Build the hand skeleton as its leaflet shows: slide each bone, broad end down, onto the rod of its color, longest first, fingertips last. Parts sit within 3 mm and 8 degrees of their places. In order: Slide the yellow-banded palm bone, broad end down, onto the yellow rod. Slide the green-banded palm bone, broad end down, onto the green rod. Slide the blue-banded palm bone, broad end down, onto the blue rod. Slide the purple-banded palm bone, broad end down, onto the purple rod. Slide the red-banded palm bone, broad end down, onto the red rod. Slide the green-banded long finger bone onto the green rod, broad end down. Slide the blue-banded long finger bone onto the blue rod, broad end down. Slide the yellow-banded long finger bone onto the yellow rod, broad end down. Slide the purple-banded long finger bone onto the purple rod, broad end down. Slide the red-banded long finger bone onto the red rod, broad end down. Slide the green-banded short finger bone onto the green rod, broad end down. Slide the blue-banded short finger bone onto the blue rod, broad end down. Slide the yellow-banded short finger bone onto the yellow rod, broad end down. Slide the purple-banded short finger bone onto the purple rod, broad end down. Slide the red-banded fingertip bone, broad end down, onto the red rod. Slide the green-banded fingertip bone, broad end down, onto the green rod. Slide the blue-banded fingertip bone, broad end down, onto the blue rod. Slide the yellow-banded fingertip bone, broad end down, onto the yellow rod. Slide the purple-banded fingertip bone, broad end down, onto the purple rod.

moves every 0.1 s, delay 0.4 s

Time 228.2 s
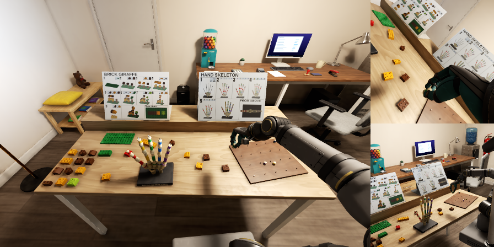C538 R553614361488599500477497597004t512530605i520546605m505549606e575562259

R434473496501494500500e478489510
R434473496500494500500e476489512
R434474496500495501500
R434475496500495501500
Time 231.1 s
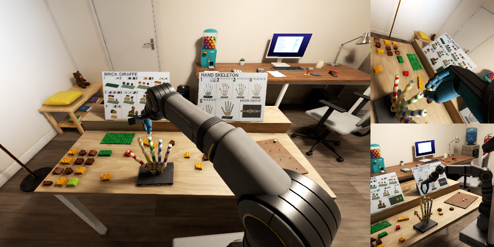C538 R467589356489599500456496589004t511530605i520546605m505549606e532551271

R499507500
R500507500
R501507500t501506499
R501507500
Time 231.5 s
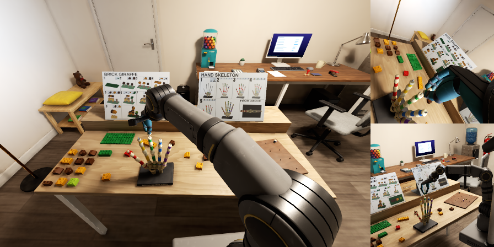C538 R467590356489599501456495589004t511530605i520546605m505549606e532551271

R501507501
R501504501
hold
hold
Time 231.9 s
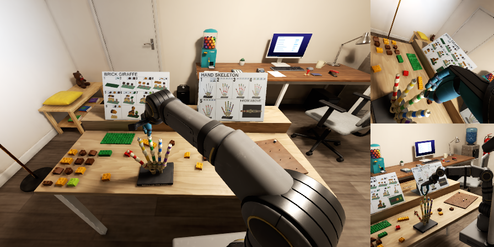C538 R466592356489599502456493589004t511530605i520546605m505549606e533551270

hold
Rt500503499i500499500m500498499
Rt500499500i500499500m500499500
Ri500501500m500501500
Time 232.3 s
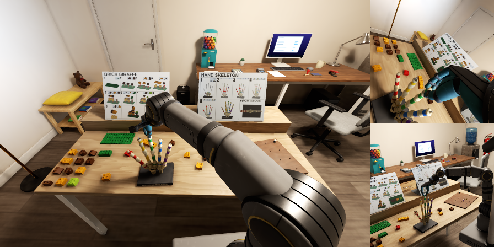C538 R466594356489599502456493589004t512530605i520546605m505549606e533551270

R501501501t500498500i500502500m500502500
Rt500498500i500503500m500503500
Rt500497500i500503500m500503500
Rt500495500i500507500m500505500
Ri500506500m500503500
hold
Rt501500500
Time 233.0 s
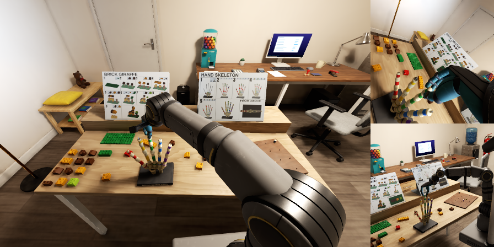C538 R466594356489599502456493589010t512527605i520549605m505552606e533551270

Rt501500499
hold
R501495500t500498500i500502500m500502500
R501487500t500498500
R509479503500501500500
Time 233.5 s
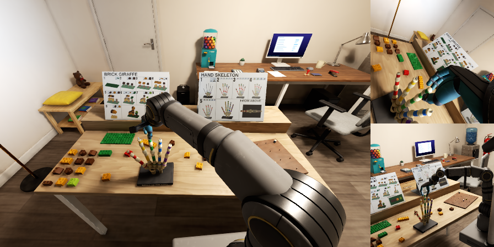C538 R466594356489599502456493589018t512524605i520555605m505554606e533551270

R523474506499503500500
R540481511499504501500
R553497514499505501500e530500499
R559515516499506501500
R560526516499507500500
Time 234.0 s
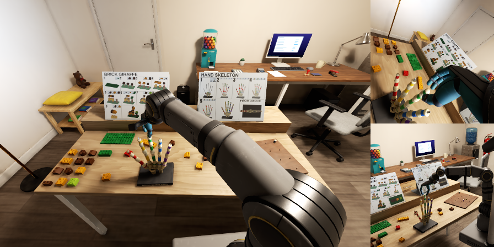C538 R467591356489599502456493589021t512522605i520556605m505556606e533551270

R560531516499507500500
R559533516499507500500
R559534516499508500500
R558534515499508500500e517503499
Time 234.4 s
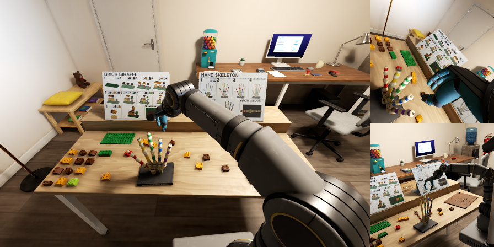C538 R482588360488599502461494592022t512522604i520557605m505556606e542550270

R559534515499508500500
R558534515499507500500
R558534516499507500500
R557533516499506500500
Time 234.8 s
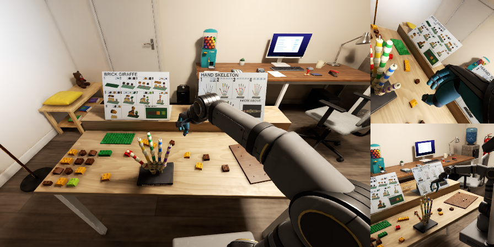C538 R505601366488599502470495595022t512522604i520557605m505556606e551552268

R553530514499506500500
R547526513500505500500
R536521510500504500500
R525515507
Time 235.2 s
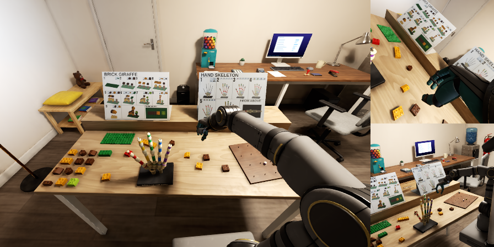C538 R525612370487599502478496598022t512522604i520557605m505556606e555553270

R515508504
R507503502500501499500
hold
hold
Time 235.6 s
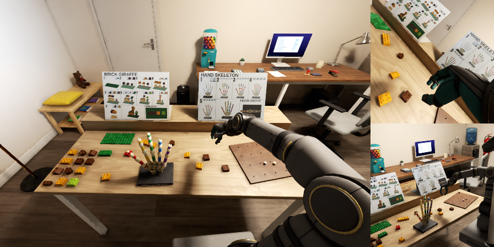C538 R540621374487599502484496599022t512522604i520557605m505556606e560555273

hold
hold
hold
hold
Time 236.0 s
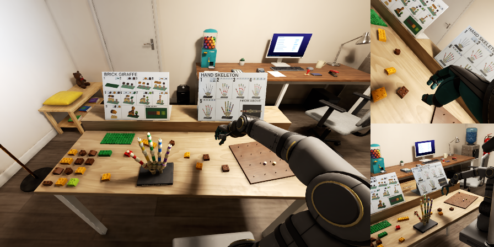C538 R542623375488599502485496599022t512522604i520557605m505556606e561555273

R499500500
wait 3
B500499500
B504492500
B510478500
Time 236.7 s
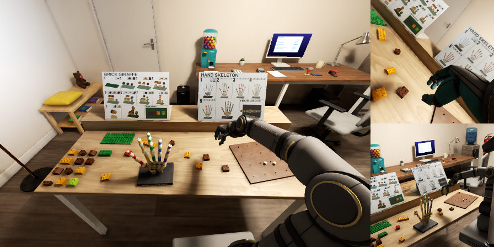C538 R542623374488599502485496599022t512522604i520557605m505556606e561555273

B517463501
B521454501
B522453501
B519459501
B513472501
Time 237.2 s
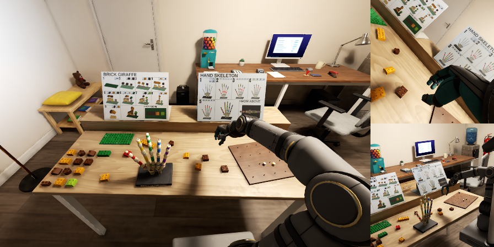C538 R544622376488599502485496599022t512522604i520557605m505556606e563555275

hold
hold
hold
hold
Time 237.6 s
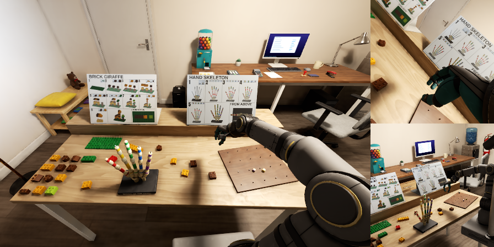C538 R543624378487599501482496598022t512522604i520557605m505556606e564556278

hold
hold
R509502502500501500500
R520504505
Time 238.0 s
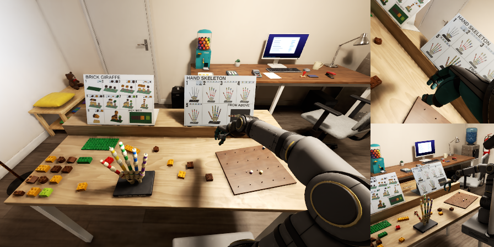C538 R541624373488599502484496599022t512522604i520557605m505556606e561556272

R537510510500503500500
R551515513499505501500
R561519515499507501500
R565520516499507500500
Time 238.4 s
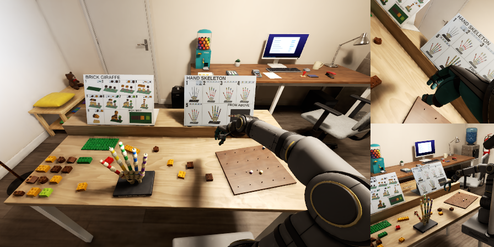C538 R542624373488599502484496599022t512522604i520557605m505556606e561557272

R565521516499508500500
R565521516499508500500
R565522516499509500500
R565521516499508500500
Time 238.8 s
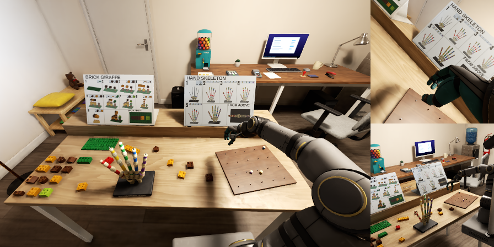C538 R557628377487599502489497599022t512522604i520557605m505556606e568561275

R564521516500508500500
R564521516500508500500
R564523515500508500500
R561523516499508500500
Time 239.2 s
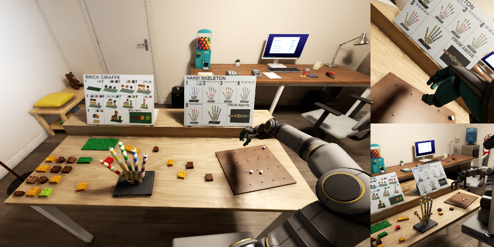C538 R579636382486599501498498600022t512522604i520557605m505556606e578569281

R553523514500506500500
R543521512500505499500
R529517508
R516513506500502499500
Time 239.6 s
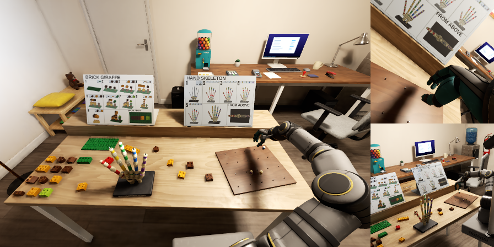C538 R604644388486599502508500600022t512522604i520557605m505556606e587584289

R506508503
hold
hold
hold
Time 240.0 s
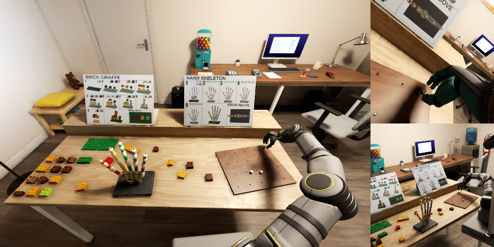C538 R618651391486599502514500599022t512522604i520557605m505556606e589595295

hold
hold
hold
R497503502
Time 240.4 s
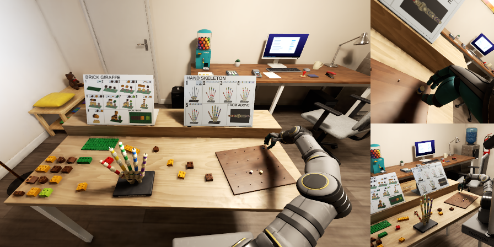C538 R619653392486599502514500599022t512522604i520557605m505556606e589595295

R493507504
R492511504
R493512503
R495509501
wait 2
Rt500503500i500497500m500496500
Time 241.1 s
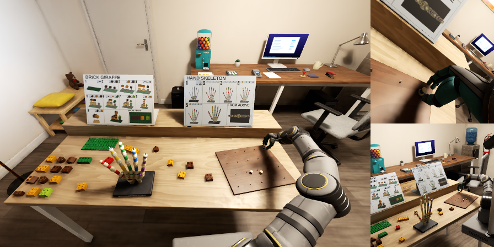C538 R617655393486599502514500599022t512522604i520557605m505556606e589596296

Rt500506500i500495500m500494499
Ri500495500m500494499
Rt500505500i500494500m500494500
Rt500505500i500494500m500495500
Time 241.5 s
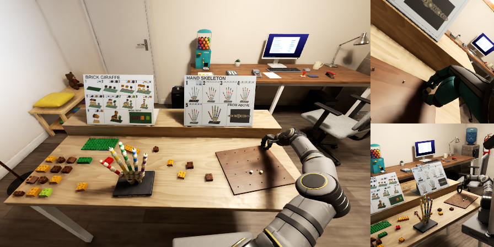C538 R616657393486599502514500599022t512522604i520557605m505556606e589596296

Rt500504500i500494500m500495500
Rt500501500i500494500m500499500
Rt500502499i500497499m500499499
Rt501506498m500497498
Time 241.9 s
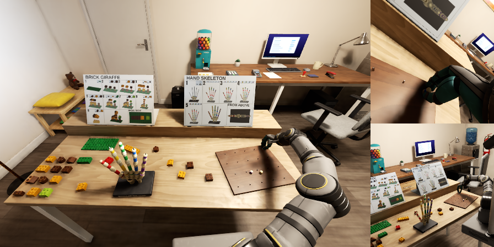C538 R616657393486599502514500599009t513528605i520550606m505549605e589596296

Rt501507498i499499499
Rm500498499
Rt500505499
hold
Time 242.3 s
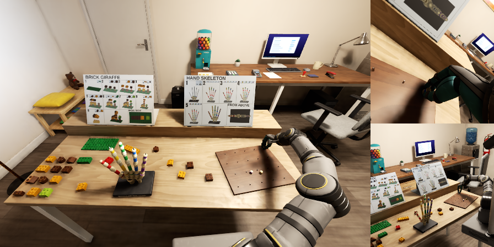C538 R616657393486599502514500599006t512528605i521546606m505548605e589596296

hold
R500492501
R498484500
R488474497
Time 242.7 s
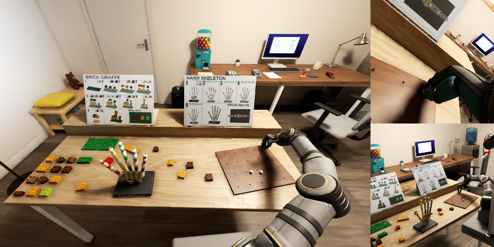C538 R616657393486599502514500599005t513530605i520547606m505548605e589596296

R475469492501499501500m500497499
R458468487501497501500i499497499
R446470482500496501500
R438473480500495501500t500506498
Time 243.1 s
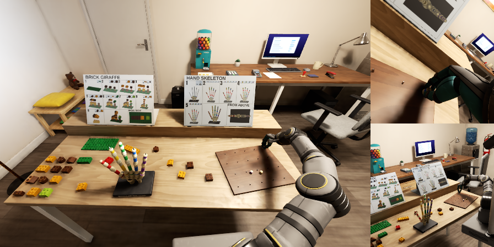C538 R616654393486599502514500599005t513530605i520547606m505548605e589594295

R435475479500495501500
R434476479500495502500
R434477479500495502500
R434478478500495502500
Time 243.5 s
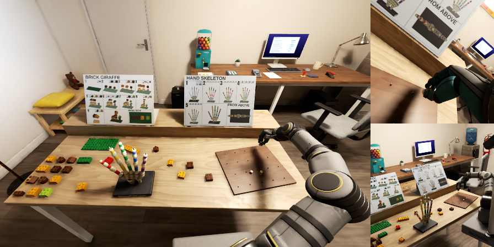C538 R602644389486599503511499599005t513530605i520547606m505548605e585579287

R434478478501494501500
R434477479501494502500
R433477479500494502500
R434477479500494502500
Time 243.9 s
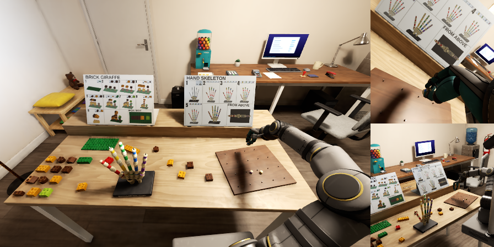C538 R579635382484599503506498600005t513530604i520547606m505548605e577567278

R434477479500494502500
R434477479501494502500
R434478479500494502500
R434478479500494502500
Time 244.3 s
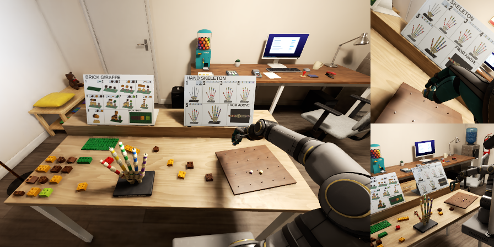C538 R560629375483599503500497600005t513530604i520547606m505548605e569561273

R434478479500494502500
R434477479501494502500
R434477479501494502500
R435477479501494502500
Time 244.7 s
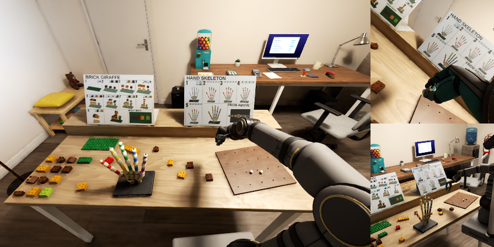C538 R537621368482598503494496600005t513530604i520547606m505548605e558555266

R435477479501494501500
R435477479501495501500
R435477479500495502500
R435477479500495502500
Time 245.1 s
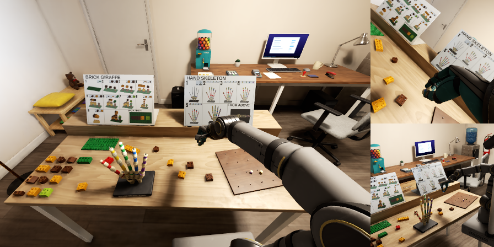C538 R512613360480598502486495599005t513530604i520547606m505548605e553553261

R435478479500495502500
R435479479501495501500
R437480480501495501500
R443482482501496501500
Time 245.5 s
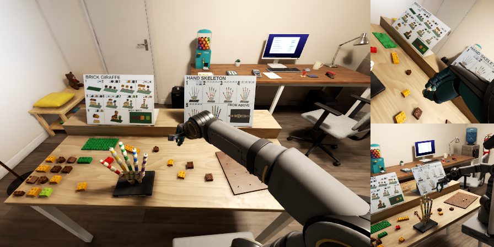C538 R492606354479598502481494598005t513530604i520547606m505548605e549553261

R452485485500497502500
R465491489
R478496493500499501500
R489499497
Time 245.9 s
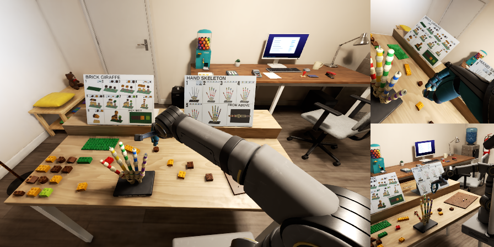C538 R470599347478598501476493597005t513530604i520547606m505548605e542552263

hold
R500499500500499501500
hold
hold
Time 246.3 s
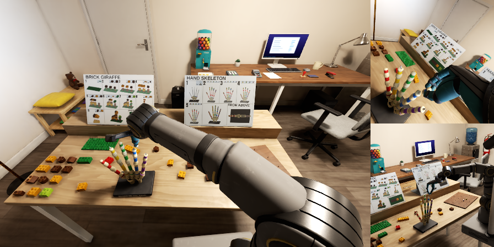C538 R456595342477597501473493596005t513530604i520547606m505548605e535552266

hold
hold
hold
hold
